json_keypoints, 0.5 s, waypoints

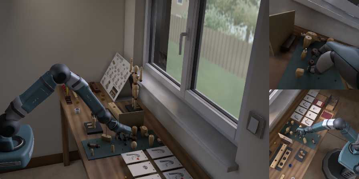R 658 173 24, 8 33 -94, 98 -18 2, 17, tips 15 24 125, 16 70 126, 7 43 74. Base. Camera 342 -1376 1004, 21 90 -39, 98 -21 4
{"arm": {"points": [648.2, 133.7, 136.8, 639.3, 176.8, 23.6, 676.0, 170.1, 24.3], "thumb": [15.0, 24.2, 124.5], "index": [15.6, 69.9, 125.6], "middle": [6.6, 43.3, 74.3]}, "base": [0.0, 0.0, 0.000]}

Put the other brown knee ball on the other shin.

{"arm": {"points": [648.3, 133.4, 136.8, 647.7, 175.1, 23.8, 667.4, 171.6, 24.2], "thumb": [15.2, 33.7, 124.6], "index": [15.9, 58.9, 125.8], "middle": [6.6, 43.4, 73.9]}}
